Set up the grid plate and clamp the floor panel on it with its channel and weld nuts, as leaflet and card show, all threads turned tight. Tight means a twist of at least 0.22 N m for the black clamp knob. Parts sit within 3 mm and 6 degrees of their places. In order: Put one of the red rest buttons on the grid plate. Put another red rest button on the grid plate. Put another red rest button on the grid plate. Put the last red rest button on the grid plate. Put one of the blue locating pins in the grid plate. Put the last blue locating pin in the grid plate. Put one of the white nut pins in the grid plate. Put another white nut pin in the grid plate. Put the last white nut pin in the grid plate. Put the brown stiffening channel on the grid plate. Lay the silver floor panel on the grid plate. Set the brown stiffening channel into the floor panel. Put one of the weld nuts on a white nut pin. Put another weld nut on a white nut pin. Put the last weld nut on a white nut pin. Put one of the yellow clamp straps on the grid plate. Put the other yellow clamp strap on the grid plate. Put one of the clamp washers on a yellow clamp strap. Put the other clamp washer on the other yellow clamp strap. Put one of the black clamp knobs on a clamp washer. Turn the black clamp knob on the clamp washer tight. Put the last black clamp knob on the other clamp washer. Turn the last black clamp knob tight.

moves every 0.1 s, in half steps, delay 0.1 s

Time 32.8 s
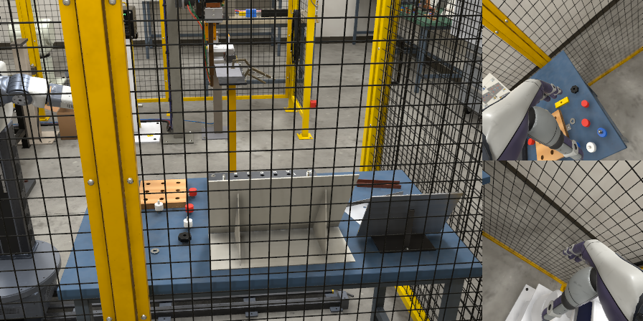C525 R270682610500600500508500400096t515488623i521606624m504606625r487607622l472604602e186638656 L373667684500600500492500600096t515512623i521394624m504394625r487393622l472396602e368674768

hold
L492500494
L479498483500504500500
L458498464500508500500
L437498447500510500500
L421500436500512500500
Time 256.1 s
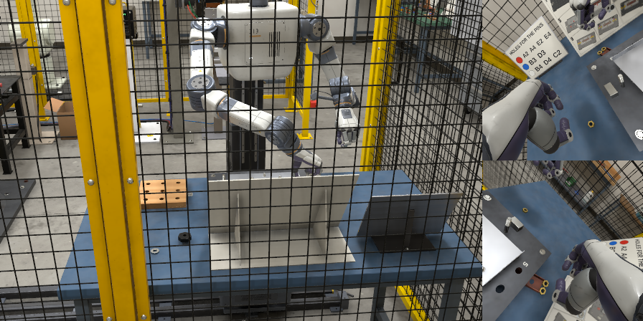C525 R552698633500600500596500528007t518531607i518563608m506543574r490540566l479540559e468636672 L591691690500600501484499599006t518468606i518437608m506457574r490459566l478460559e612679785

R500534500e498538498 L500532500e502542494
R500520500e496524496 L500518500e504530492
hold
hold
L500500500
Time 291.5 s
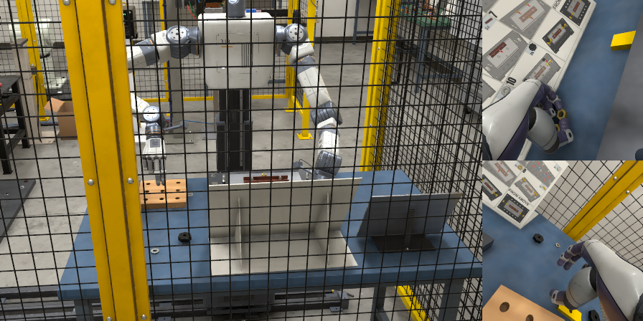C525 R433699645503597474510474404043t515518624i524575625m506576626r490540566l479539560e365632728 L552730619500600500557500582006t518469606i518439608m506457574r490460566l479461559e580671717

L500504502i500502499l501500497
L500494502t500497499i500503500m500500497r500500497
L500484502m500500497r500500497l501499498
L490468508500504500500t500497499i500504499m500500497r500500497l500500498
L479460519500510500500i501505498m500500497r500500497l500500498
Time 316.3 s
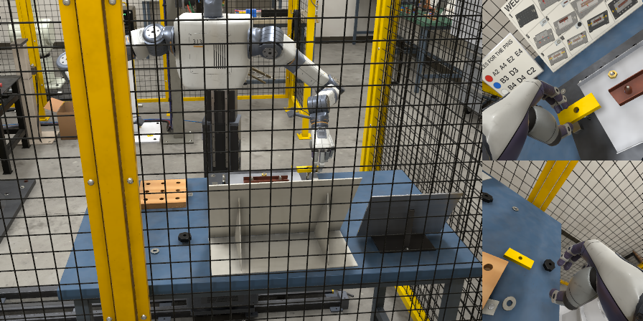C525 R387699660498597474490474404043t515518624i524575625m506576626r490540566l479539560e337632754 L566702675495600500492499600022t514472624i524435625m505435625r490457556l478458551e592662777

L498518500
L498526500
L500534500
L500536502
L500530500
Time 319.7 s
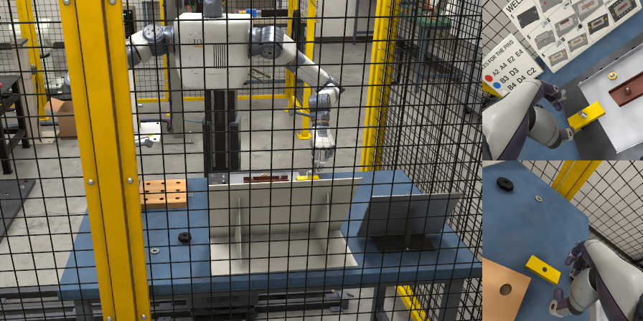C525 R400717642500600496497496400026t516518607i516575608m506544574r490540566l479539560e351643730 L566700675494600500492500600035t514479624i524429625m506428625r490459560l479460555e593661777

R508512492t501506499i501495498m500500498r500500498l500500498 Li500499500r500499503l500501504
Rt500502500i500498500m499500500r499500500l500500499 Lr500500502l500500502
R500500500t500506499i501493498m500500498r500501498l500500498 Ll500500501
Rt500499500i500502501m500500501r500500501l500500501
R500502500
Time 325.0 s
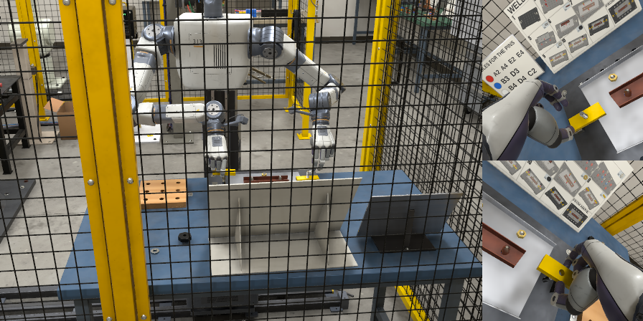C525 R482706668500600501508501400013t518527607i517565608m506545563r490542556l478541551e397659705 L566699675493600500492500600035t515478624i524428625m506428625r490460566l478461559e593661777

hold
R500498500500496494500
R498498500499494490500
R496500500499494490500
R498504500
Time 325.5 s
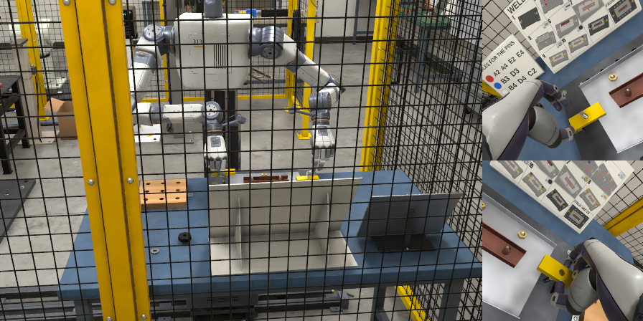C525 R482706668505600500511500401013t518527607i517565608m506545563r490542556l478541551e394660706 L566699675493600500492500600035t515478624i524428625m506428625r490460566l478461559e593661777

R500510500500498496500t499508496r500501499
R500518500
R500528500
R500534502
R498536502
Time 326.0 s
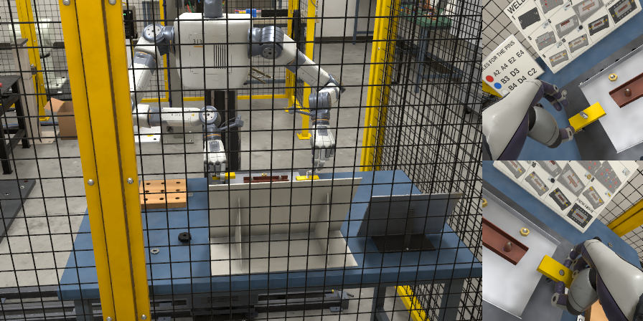C525 R482712668507600501512500401013t517527607i517566608m506545563r490543555l478541551e394662708 L566699675493600500492500600035t515478624i524428625m506428625r490460566l478461559e593661777

R500532500
R498520500
hold
R498500500
hold
Rt500506497i502492496
Rt500502499i501497499
Rt500499500i500501500
R500502500t499496501i499503500
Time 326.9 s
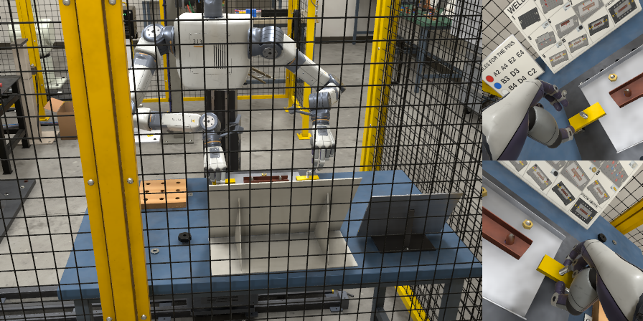C525 R482716668507600500512500401013t517527607i518566608m506545563r490543555l478541551e394664709 L566699675493600500492500600035t515478624i524428625m506428625r490460566l478461559e593661777

Rt499494500i499505500
Rt499493501i499507500m500499505r500498504l500499504
Rt499497499m500498507r500499503l500499503
Rt500499499i500502499m500498508r500498507l501498506
R500496500t500501499m500500506r500499504l501500503e500492494
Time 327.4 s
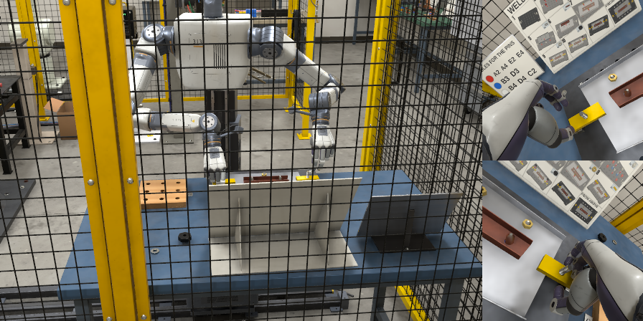C525 R482717668507600500512500401023t516520607i517574608m506543568r490541559l478540554e394664709 L566699675493600500492500600035t515478624i524428625m506428625r490460566l478461559e593661777

R498484500m500501504l500500503
R494472500m500501503r500500502l500500502
R480472499r500500502
R462478500r500500502
R446490499500502498500r500500502l501500501
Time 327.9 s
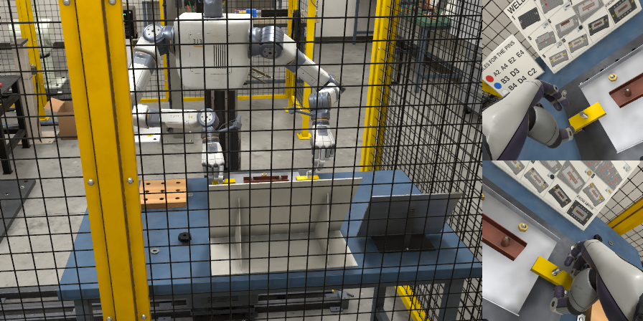C525 R480712668507600500512500401023t516521606i517573607m506544574r490540564l478540558e392662708 L566699675493600500492500600035t515478624i524428625m506428625r490460566l478461559e593661777

R434502497r500500502e437486521
R414508496502500496500l500500501e419480530
R398510497502500496500e408474543
R390510498502502496500e405472553
R390510498500502496500e411468557
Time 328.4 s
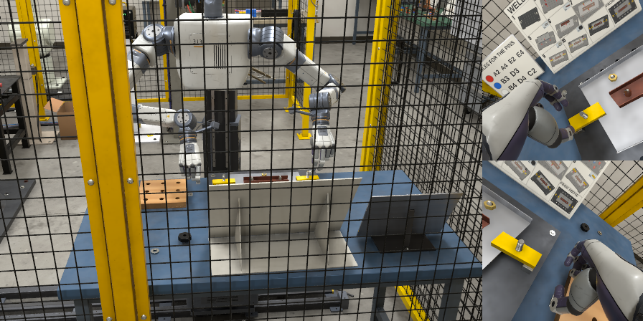C525 R456713667510600501510500401022t516521606i517573607m506544574r490540566l478540559e369656718 L566699675493600500492500600035t515478624i524428625m506428625r490460566l478461559e593661777

R388512498500502496500e415464558
R392510497502500496500
R392510495502500496500
R390510496500502496500
R390512498500502496500
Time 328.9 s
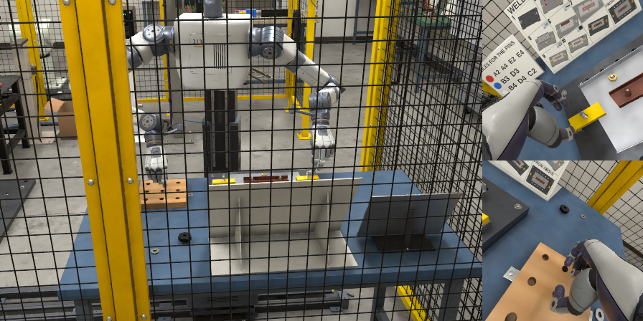C525 R430715666513599501510500400022t516521606i517573607m506544574r490540566l478540559e353648730 L566699675493600500492500600035t515478624i524428625m506428625r490460566l478461559e593661777

R390512498502502496500e451450553
R398510497502500496500
R404510497500502496500
R426510498500502496500
R446512499
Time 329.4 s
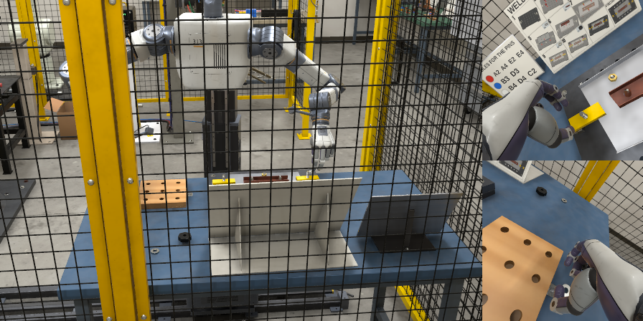C525 R404718666517599501508500400022t516521606i517573607m506544574r490540566l478540559e342637744 L566699675493600500492500600035t515478624i524428625m506428625r490460566l478461559e593661777

R466520500
R482526499
R494520500
hold
hold
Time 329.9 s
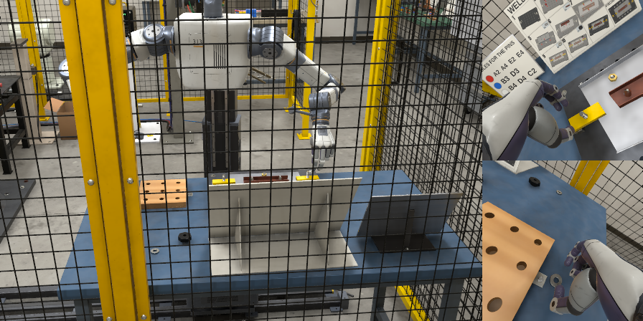C525 R398722666517599501508500400022t516521606i517573607m506544574r490540566l478540559e340636746 L566699675493600500492500600035t515478624i524428625m506428625r490460566l478461559e593661777

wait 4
R502500500
hold
hold
hold
R500510500t500502500i500498500
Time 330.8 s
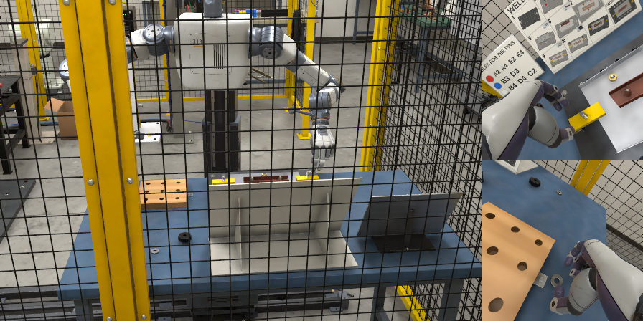C525 R398722666517599501508500400022t516521606i517573607m506544574r490540566l478540559e341637746 L566699675493600500492500600035t515478624i524428625m506428625r490460566l478461559e593661777

R498522500t500505499i500496499m500500498r500500498l501500499
R498532500t500502500i500499500m499500500r499500500l501499500
R498536500t501499500m500500501r500500501
R500532500m500500501r500500501
R500524500
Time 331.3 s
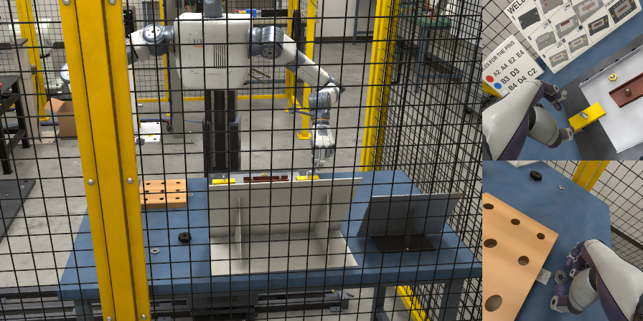C525 R398730666517598501508500400020t517522606i517571607m506543574r490540566l479539559e342641745 L566699675493600500492500600035t515478624i524428625m506428625r490460566l478461559e593661777

R500512500t500499500
hold
Rt499500501
hold
Rt500504501i500496501
hold
Rt501504501i501495501
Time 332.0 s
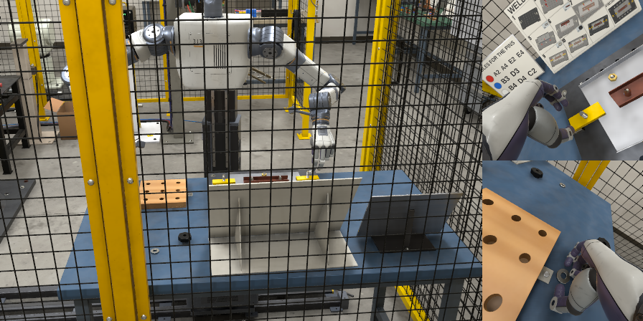C525 R398730666517598501508500400019t517523606i517570607m506544574r490540566l479539559e343641745 L566699675493600500492500600035t515478624i524428625m506428625r490460566l478461559e593661777

Rt501503500i501495500
Rt500503500i500495500
Ri500495500
Rt499498500i500495500
Rt499500500i500499499
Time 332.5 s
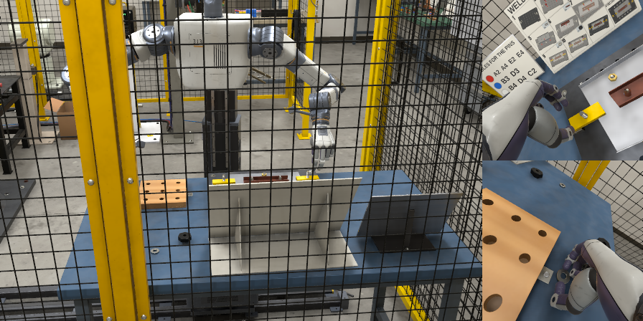C525 R398730666517598501508500400013t517526606i518564608m506543574r490540566l479539559e343641745 L566699675493600500492500600035t515478624i524428625m506428625r490460566l478461559e593661777

Rt500503499i501498498m500500497r500500497l500501498
Rl501500497
R498504502i500497499m500500497r500500497
R498496500t500502500i500496499m500500497r500500497l500500498
R500484500m500500497r500500497l500500498
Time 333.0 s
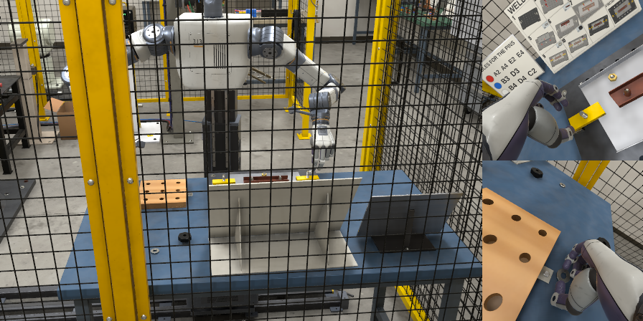C525 R398730666517598501508500400011t518528605i518564607m506543571r490540563l479539557e343641745 L566699675493600500492500600035t515478624i524428625m506428625r490460566l478461559e593661777

R510462499t500501500m500500497l500500498
R524448501t499500500i500497499m500500497r500501498l500501498e492476496
R544448500t499501499i500496499l500501499
R562462501m500501500
R580474502t500502499m500500501
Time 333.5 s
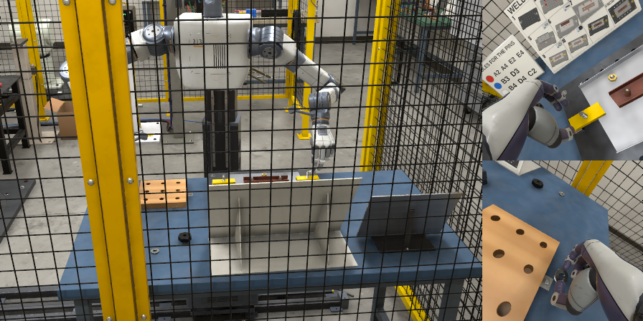C525 R402721666517599501508500400011t518528606i518563608m506544567r490541560l479540554e342638745 L566699675493600500492500600035t515478624i524428625m506428625r490460566l478461559e593661777

R592478503
R606476503
R614476502e545538444
R618476502e553536437
R616476502e561536437
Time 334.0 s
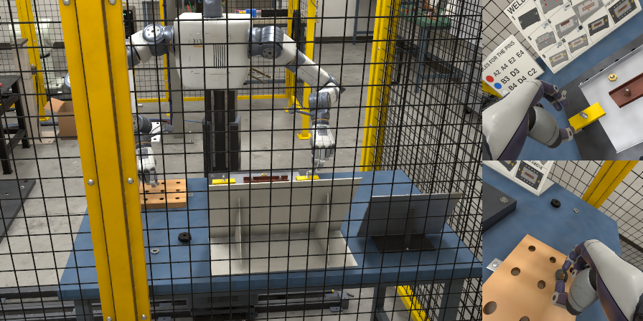C525 R430714667517598501508500400010t518528607i518563608m506544568r490541560l479540554e352647732 L566699675493600500492500600035t515478624i524428625m506428625r490460566l478461559e593661777

R616476502e567538439
R616476504e575536438
R618476504e583534438
R616476504e589530441
R614478502e593526445
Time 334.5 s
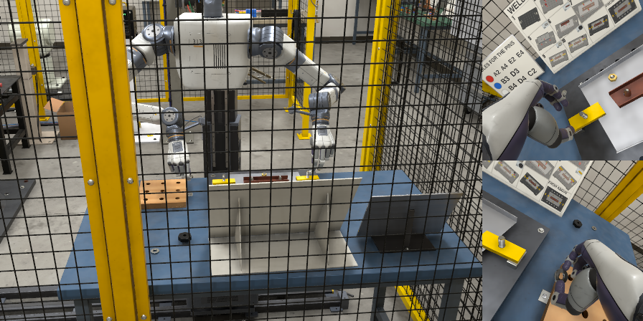C525 R460708668517598501508500400010t518528607i518563608m506544568r490541560l479540554e372656716 L565699675494600500492500600035t515478624i524428625m506428625r490460566l478461559e593661777

R606478503e592520453
R588482502e578514464
R564490503e557508477
R538504502
R522514501
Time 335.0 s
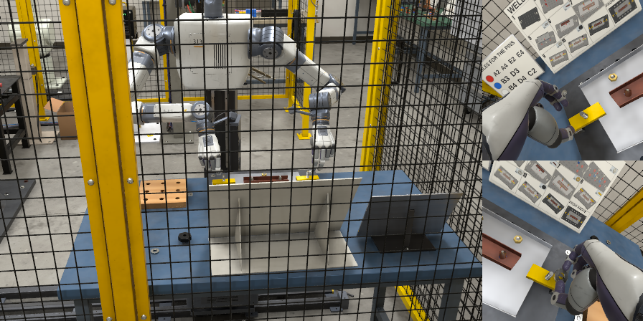C525 R481704668517599501508500400010t518528607i518563608m506544568r490541560l479540554e389660708 L566699675493600500492500600035t515478624i524428625m506428625r490460566l478461559e593661777

R510514499
R504506500
hold
hold
hold
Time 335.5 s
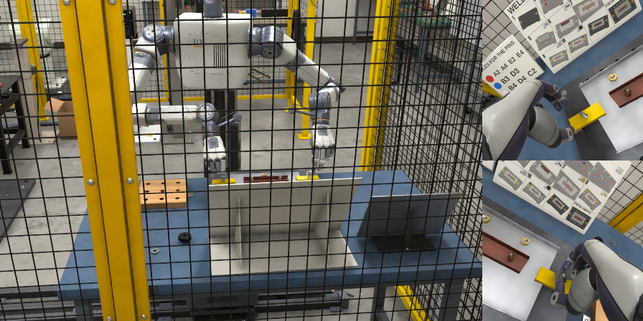C525 R484706668517599501508500400010t518528607i518563608m506544568r490541560l479540554e392661708 L566699675493600500492500600035t515478624i524428625m506428625r490460566l478461559e593661777

hold
R498502498
R496506498500500502500
R496516498
R498524500
R500530500
R500530500
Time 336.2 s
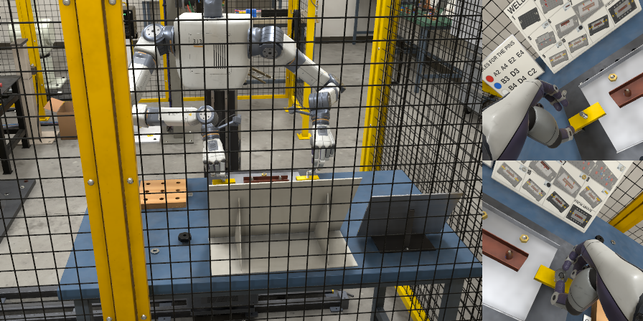C525 R484710668516599501508500400010t518528607i518563608m506544568r490541560l479540554e392662709 L566699675493600500492500600035t515478624i524428625m506428625r490460566l478461559e593661777

R500520500
hold
hold
hold
R500504500i500498499
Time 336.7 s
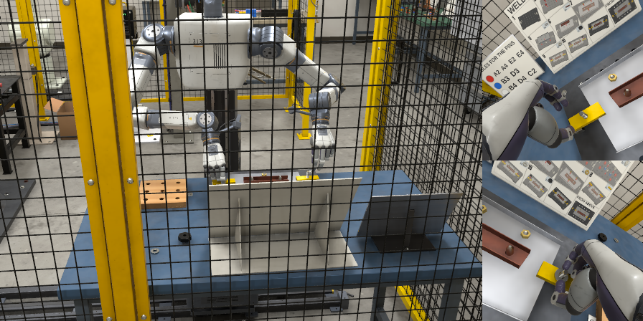C525 R484713668516599501508500400010t518528606i518563608m506544568r490541560l479540554e392663710 L566699675493600500492500600035t515478624i524428625m506428625r490460566l478461559e593661777

Rt500500501i500499500
Rt500498500i500502500
Rt500495502i500504500
Rt499491501i499509499m500500502r500500502l500500501
Rt499494500m500500504r500499504l500499503
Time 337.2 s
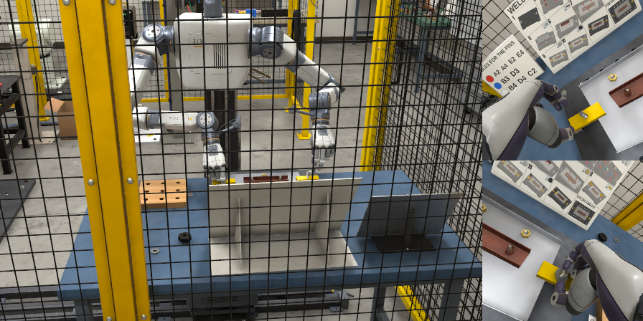C525 R484713668516599501508500400014t518526607i517566608m506544568r490541560l479540554e392663710 L566699675493600500492500600035t515478624i524428625m506428625r490460566l478461559e593661777

Ri499504499m500500505r500499504l500499504
Rm500500504r500500504l500499504
R500492500t499501500r500500502l500500502
R500480500m500500502r500500502l501500502
R500460498t500501500m500500501e497482484
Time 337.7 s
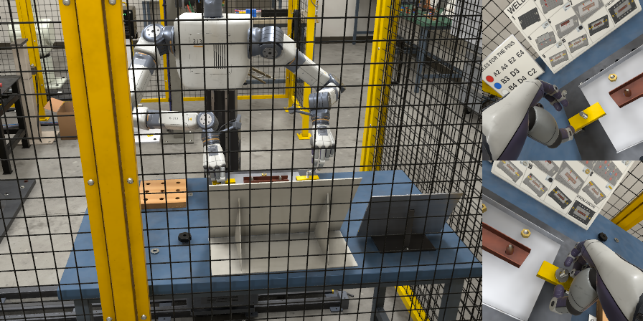C525 R484713668516599501508500400022t517521606i517572607m506543573r490540565l478539559e392663710 L566699675493600500492500600035t515478624i524428625m506428625r490460566l478461559e593661777

R500440498e497474478
R500438498
R500452500
R500472502
hold
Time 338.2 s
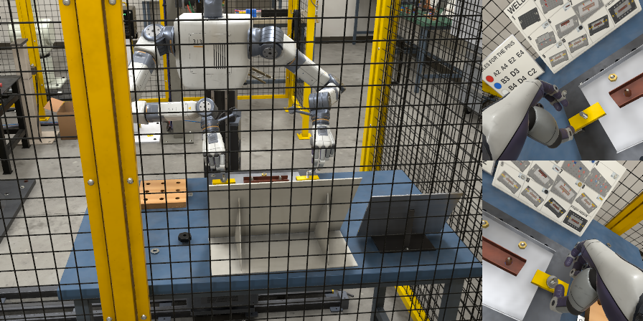C525 R484700668516599501508500400021t517522606i517572607m506543574r490540566l479539560e391658706 L566699675493600500492500600035t515478624i524428625m506428625r490460566l478461559e593661777

hold
R500500500
hold
B500500503
B500500512
B500500526
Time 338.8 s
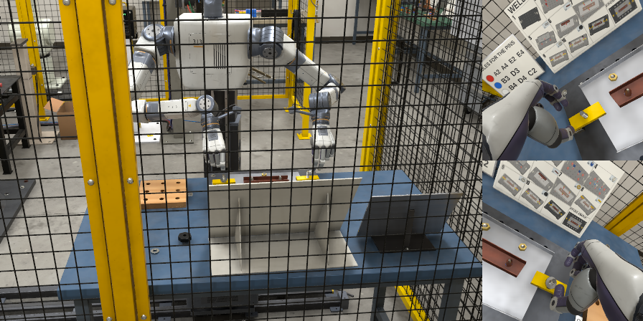C525 R485699668516599502509500400021t517522606i517572607m506543574r490540566l479539560e392658705 L567699676493600500491500600035t515478624i524428625m506428625r490460566l478461559e593661779

R502500500 B500500540
B500500551
B500499561
B500499570
B500499576
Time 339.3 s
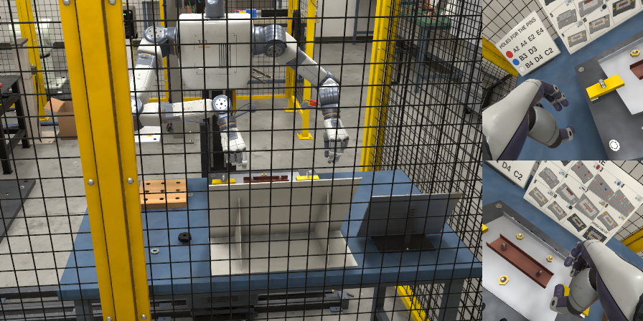C525 R503699671516599504525500403021t517522606i517572607m506543574r490540566l479539560e403658694 L583699692493600499475500597035t515478624i524428625m506428625r490460566l478461559e592661795

B500500578
B500499580
B500499578
B500499573
B500500566
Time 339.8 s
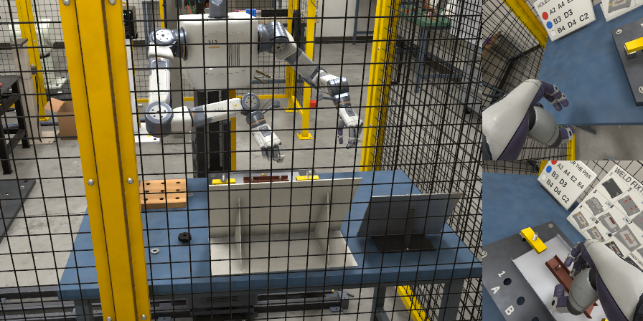C525 R535699684514599509553500415021t517522606i517572607m506543574r490540566l479539560e435658675 L604699729494600497447500585035t515478624i524428625m506428625r490460566l478461559e580661832

B500500555
B500500544
B500500532
B500500519
hold
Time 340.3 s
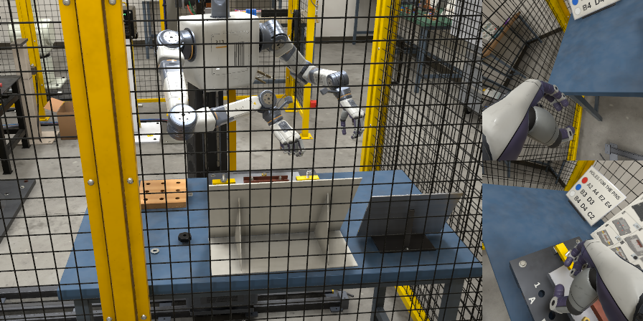C525 R548699694512599511565500424021t517522606i517572607m506543574r490540566l479539560e451658670 L610699748495600496435500576035t515478624i524428625m506428625r490460566l478461559e572661847

hold
hold
hold
hold
R487502489
R473504473500502500500
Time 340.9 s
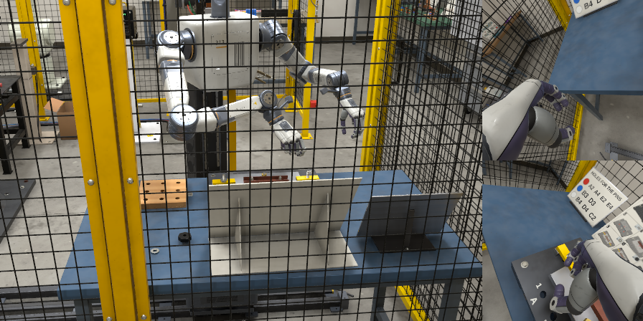C525 R548699694512599511565500424021t517522606i517572607m506543574r490540566l479539560e450658670 L610699748495600496435500576035t515478624i524428625m506428625r490460566l478461559e572661847

R452508452500506500500
R433512435500508500500e419488482
R422516424500508500500e403480481
R418516420500506500500e399476485
R420516422500506500500e402478493
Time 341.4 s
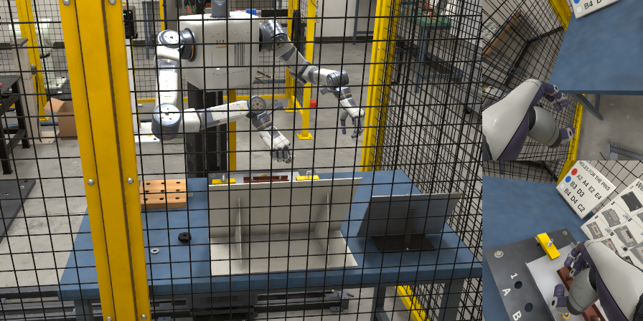C525 R533702679513599510561500421021t517522606i517572607m506543574r490540566l479539560e429655666 L610699748495600496435500576035t515478624i524428625m506428625r490460566l478461559e572661847

R420518422500508500500e406474497
R418518422500508500500
R420516422500508500500
R420516422502508500500
R418516420500508500500
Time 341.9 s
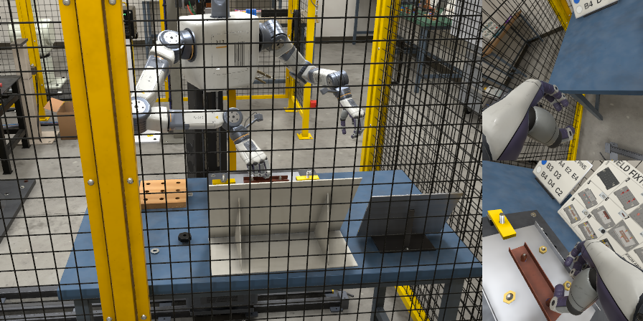C525 R514706661514599509556500417021t517522606i517572607m506543574r490540566l479539560e411649667 L610699748495600496435500576035t515478624i524428625m506428625r490460566l478461559e572661847

R420516422500508500500e432464511
R418516420500508500500e438462511
R420516422500506500500e447466513
R418516420500508500500e453470514
R420516420500508500500e459472514
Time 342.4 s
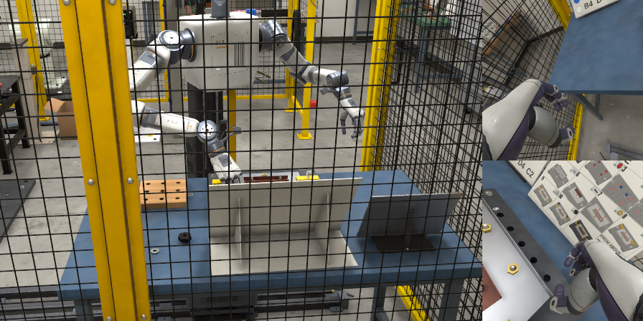C525 R493710641514599509551500414021t517522606i517572607m506543574r490540566l479539560e394641670 L610699748495600496435500576035t515478624i524428625m506428625r490460566l478461559e572661847

R420516422500508500500e467474512
R420516422500508500500e472476509
R420516422500508498500
R420518422500508500500
R420516422500508500500
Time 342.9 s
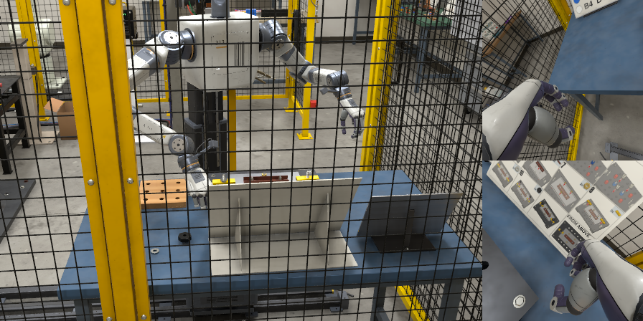C525 R470715618516598508544500410021t517522606i517572607m506543574r490540566l479539560e385634673 L610699748495600496435500576035t515478624i524428625m506428625r490460566l478461559e572661847

R418516420498508500500
R418516422498506500500
R418518422500506500500
R420516420500508500500
R422516424500508500500
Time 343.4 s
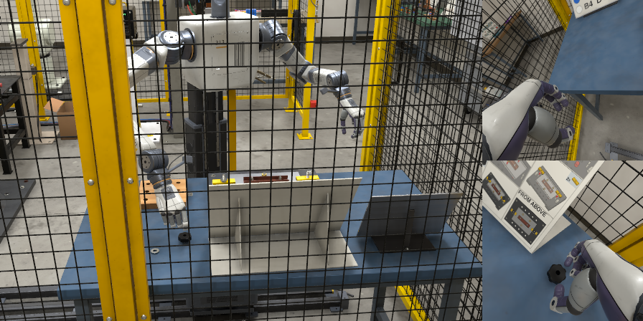C525 R449719598516598507538500408021t517522606i517572607m506543574r490540566l479539560e386632672 L610699748495600496435500576035t515478624i524428625m506428625r490460566l478461559e572661847

R426514430500508500500
R443514447
R464510464498504500500e520514493
R483506483e512504493
R494500492
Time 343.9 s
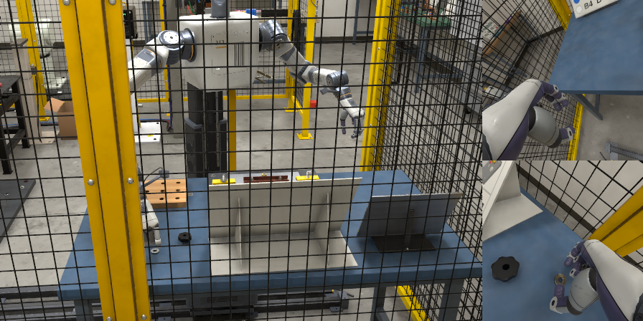C525 R435722584517598506533500406021t517522606i517572607m506543574r490540566l479539560e390636670 L610699748495600496435500576035t515478624i524428625m506428625r490460566l478461559e572661847

hold
hold
hold
hold
R498500500
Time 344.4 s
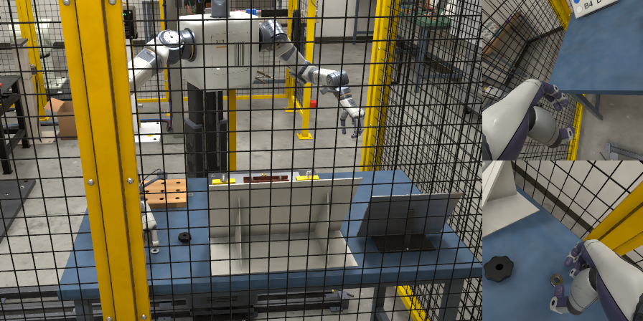C525 R434722583517598506533500406021t517522606i517572607m506543574r490540566l479539560e390636670 L610699748495600496435500576035t515478624i524428625m506428625r490460566l478461559e572661847

hold
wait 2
R500510498
R498522498
R500534500
R500536498
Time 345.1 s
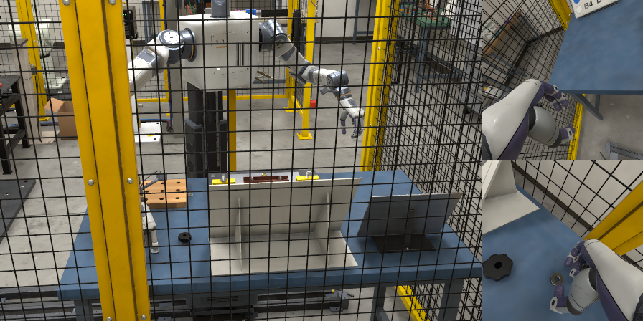C525 R434724583516598506533500406021t517522606i517572607m506543574r490540566l479539560e392638670 L610699748495600496435500576035t515478624i524428625m506428625r490460566l478461559e572661847

R500532500
R500522500
R500512500
hold
R500506500
